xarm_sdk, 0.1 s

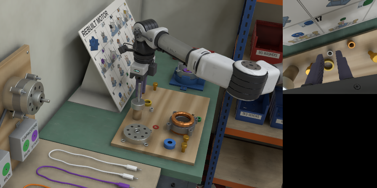R 786 69 48, 0 1 -100, -19 -98 0, 25. Camera 635 1193 737, 11 -84 -53, -98 -18 8
arm.set_servo_cartesian([786.5, 69.2, 48.2, -179.8, 0.3, -10.8])
arm.set_gripper_position(194)

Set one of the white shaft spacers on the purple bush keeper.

arm.set_servo_cartesian([787.5, 68.3, 35.2, -179.8, 0.3, -10.8])
